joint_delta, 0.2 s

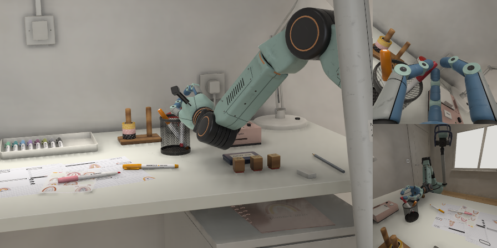R joints -29 38 87 28 -63 52, 739 278 139, 99 3 14, 0 -97 24, 13, tips 0 -12 147, 17 9 147, -10 7 148. Torso joints 27. Camera -855 698 423, 95 -25 -21, -26 -97 -2

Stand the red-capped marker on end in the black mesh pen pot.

R500499500500501499499t500499499i500500500m501499500
